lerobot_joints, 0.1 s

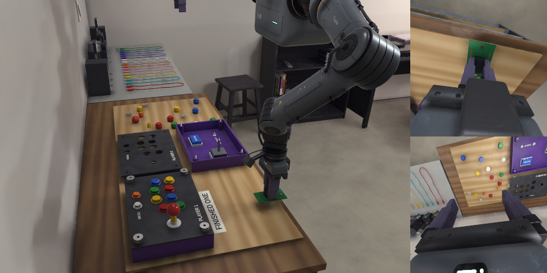R joints 13 132 -2 131 -69 39 132, 305 -420 490, 0 0 -100, 0 100 0, 94. L joints 62 76 -123 126 -38 -37 -55, 187 340 58, 0 0 -100, -2 100 0, 19. Torso joints 707. Base. Camera 597 1168 720, -22 -86 -46, -97 25 0
{"right_j1.pos": 13.4, "right_j2.pos": 132.3, "right_j3.pos": -2.4, "right_j4.pos": 130.9, "right_j5.pos": -69.2, "right_j6.pos": 38.9, "right_j7.pos": 132.2, "right_grip.pos": 100, "left_j1.pos": 62.3, "left_j2.pos": 75.7, "left_j3.pos": -122.8, "left_j4.pos": 126.3, "left_j5.pos": -38.4, "left_j6.pos": -36.8, "left_j7.pos": -54.8, "left_grip.pos": 20, "t1.pos": 707.4, "forward.pos": 0.0, "left.pos": 0.0, "turn_left.pos": 0.0}

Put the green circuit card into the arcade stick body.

{"right_j1.pos": 13.5, "right_j2.pos": 132.3, "right_j3.pos": -2.4, "right_j4.pos": 130.9, "right_j5.pos": -69.2, "right_j6.pos": 38.9, "right_j7.pos": 132.2, "right_grip.pos": 100, "left_j1.pos": 62.0, "left_j2.pos": 65.4, "left_j3.pos": -118.2, "left_j4.pos": 130.4, "left_j5.pos": -50.1, "left_j6.pos": -41.7, "left_j7.pos": -24.7, "left_grip.pos": 14, "t1.pos": 707.4, "forward.pos": 0.0, "left.pos": 0.1, "turn_left.pos": 0.0}
